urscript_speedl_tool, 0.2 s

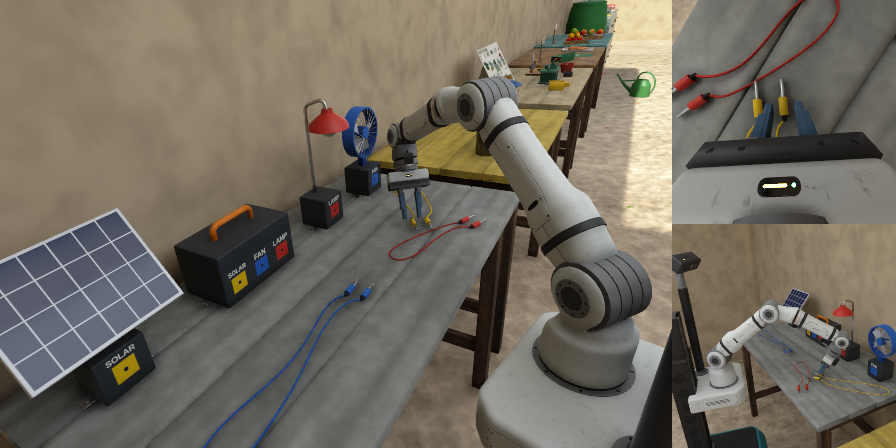R 167 550 1087, 5 87 -49, -100 1 -8, 30. Base. Camera 581, -4 46 89, 100 8 0

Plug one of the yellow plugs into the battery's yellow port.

speedl(in_tool([-0.016, 0.001, 0.045, 0.00, 0.00, 0.00]), a=5)
rq_move(185)
set_base([0.000, 0.000, 0.00])
